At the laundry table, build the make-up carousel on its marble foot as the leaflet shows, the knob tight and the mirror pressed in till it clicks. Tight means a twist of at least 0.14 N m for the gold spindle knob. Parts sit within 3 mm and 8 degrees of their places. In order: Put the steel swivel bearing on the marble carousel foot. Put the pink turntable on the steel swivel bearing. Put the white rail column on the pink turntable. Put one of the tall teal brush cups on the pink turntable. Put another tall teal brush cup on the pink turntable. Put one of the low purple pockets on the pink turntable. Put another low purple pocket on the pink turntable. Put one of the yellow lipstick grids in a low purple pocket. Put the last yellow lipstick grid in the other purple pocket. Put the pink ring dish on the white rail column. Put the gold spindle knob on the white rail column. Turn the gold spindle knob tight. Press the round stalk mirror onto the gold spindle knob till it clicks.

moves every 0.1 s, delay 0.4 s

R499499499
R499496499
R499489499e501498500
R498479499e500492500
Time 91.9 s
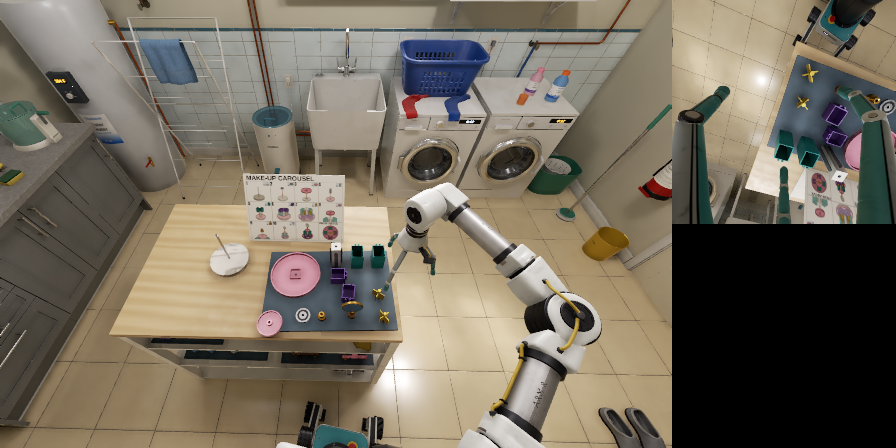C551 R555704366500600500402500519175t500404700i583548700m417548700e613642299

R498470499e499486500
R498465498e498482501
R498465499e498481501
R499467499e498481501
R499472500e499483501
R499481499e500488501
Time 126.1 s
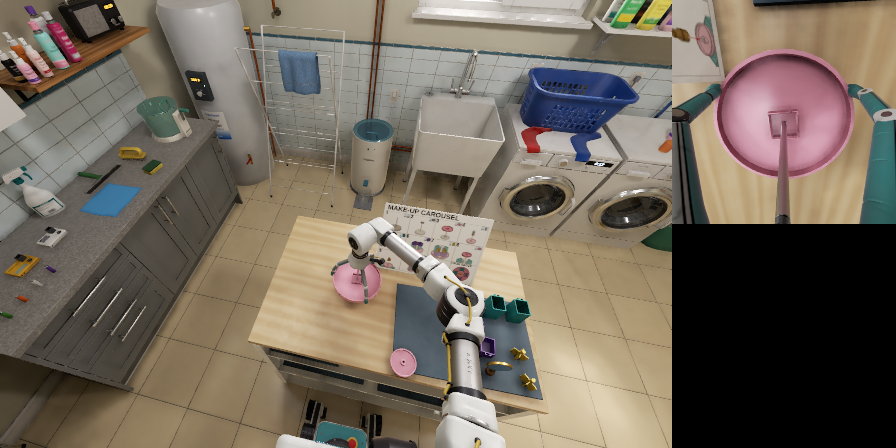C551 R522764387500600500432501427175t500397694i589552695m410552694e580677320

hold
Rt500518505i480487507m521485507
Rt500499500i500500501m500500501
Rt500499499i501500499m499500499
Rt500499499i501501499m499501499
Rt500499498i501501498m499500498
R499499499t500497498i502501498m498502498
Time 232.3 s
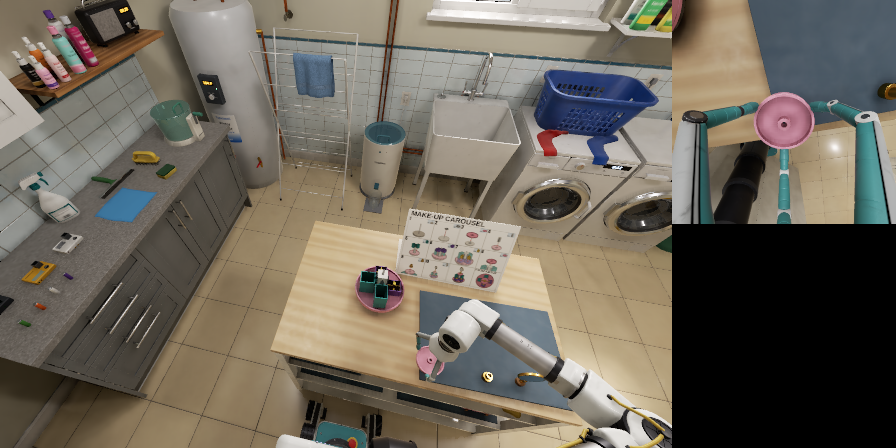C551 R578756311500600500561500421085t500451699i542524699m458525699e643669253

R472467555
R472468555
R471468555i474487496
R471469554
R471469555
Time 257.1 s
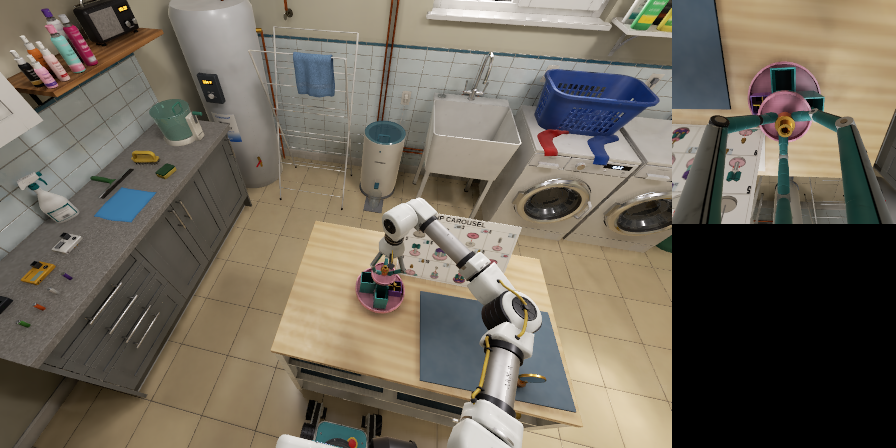C551 R545730378500600500423500564022t500483698i516510699m485508699e603666310

R498499499500433500500t500497500i503501500m500503500
R499499499500432500500t500496500i503501500m499502499
R499499499500431500500
R499499499500431500500t500499500
R499499499500431500500t500499500i501501500m498502500
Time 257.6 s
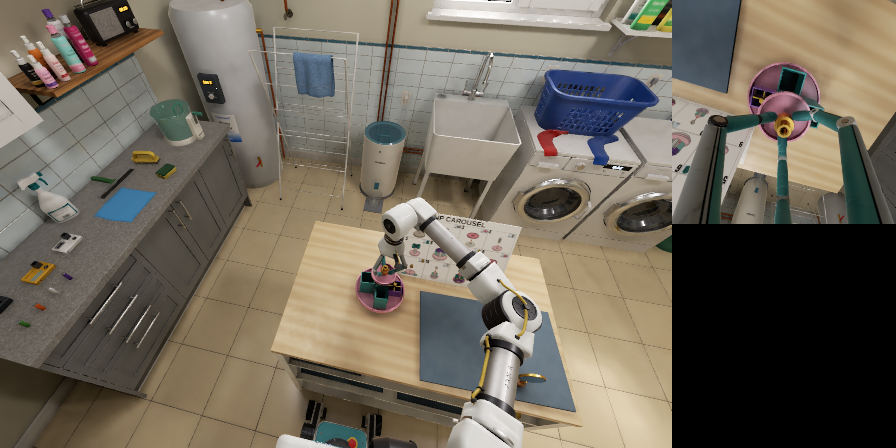C551 R545730378499600500405499531028t500481698i518511699m481509700e603666311

R498499499501431500500t500499500
R499499499501430500500t500498501
R499499499501430500500i501500500
R499499499500430500500
R499499499500431500500
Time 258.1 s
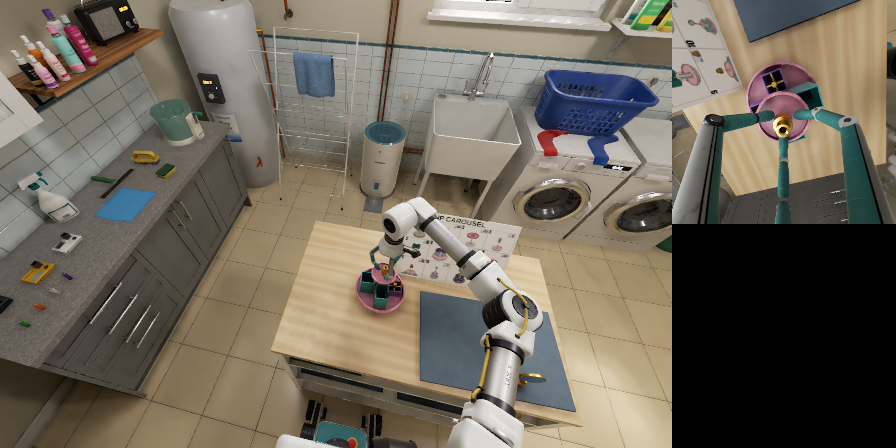C551 R545730378499600499426499433035t500477698i521512699m479512699e603664311

R498499499500431500500
R499498499501431500500
R499498499501431500500
R499498499500431500500
R498499499500431500500
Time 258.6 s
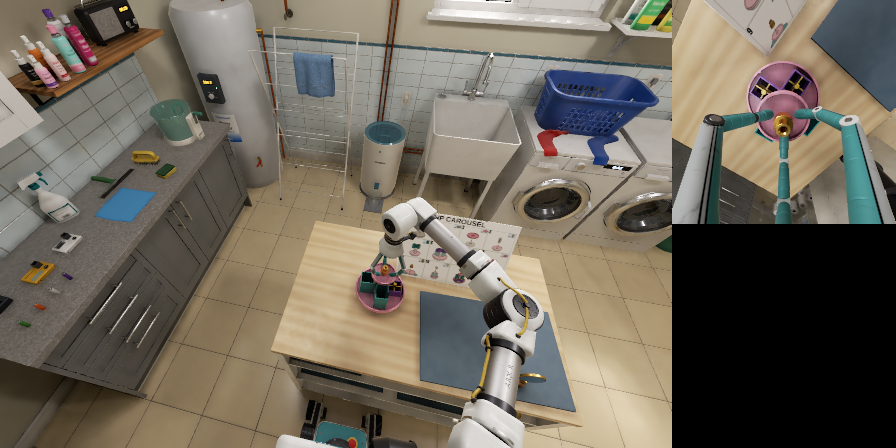C551 R545730378500600499503499400037t500475699i522512699m478512699e603664311

R498499499500430500500
R498499499500430500500
R499499499500430500500
R499499499500431500500
R499499499500431500500
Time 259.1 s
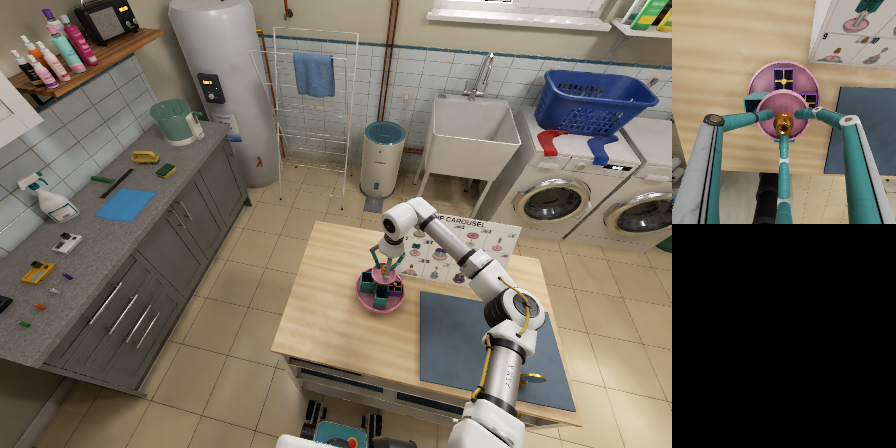C551 R545730378500600500584500445037t500475699i522512699m478512699e603663311

R499499499500431500500
R499499499500431501500
R499499499500434501500t500502500i498499500m502499500
R499499499500450500500t500505500i496498500m504498500
R499498499500470500500
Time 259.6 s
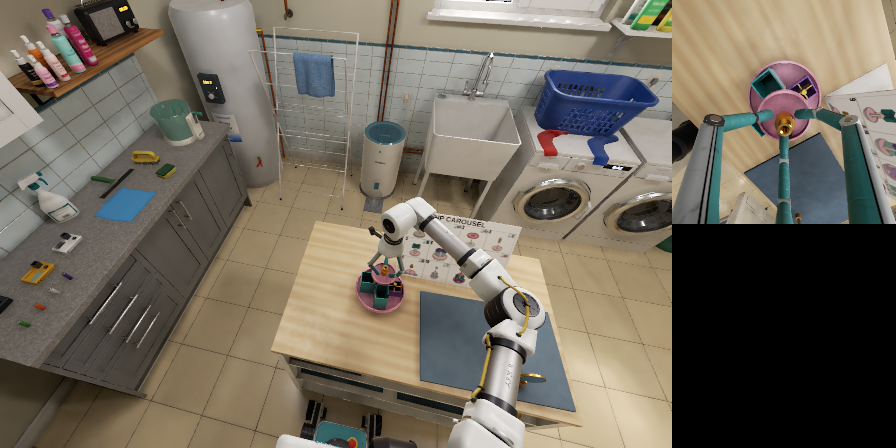C551 R545730378500600500593500537037t500475699i522512699m478512699e603662311

R498498499500486500500t500505500i496498500m504498500
Rt500504500i501500500m504498500
Ri501500500
R499499499500504500500t500503498i494496498m505497498
R499499499500522500500t500508497i488493496m511494496
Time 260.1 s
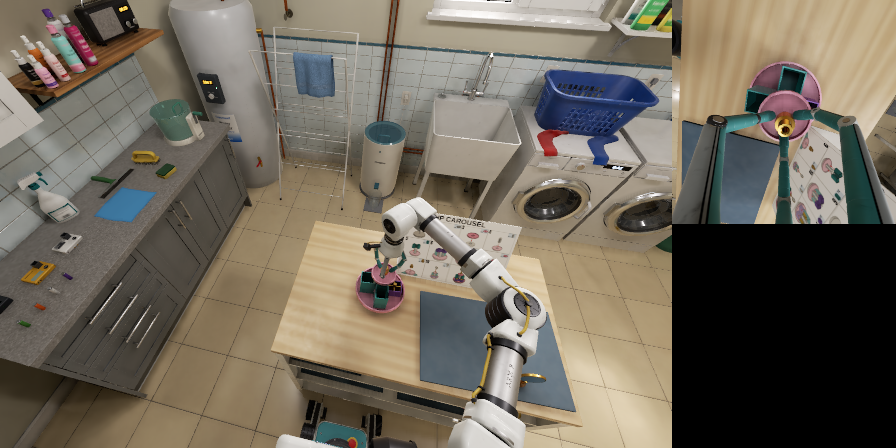C551 R545730378500600500536500593029t500480699i519511699m482511699e603661311

R499499499500543499500t500506498i489494497m509494497
R498499499500560499500t500508498i488494497m511492496
R498498499500567499500t500510497i486493495m512491495
R498499499500569500500t500511497i484493495m513490495e501500499
R499498499500570500500
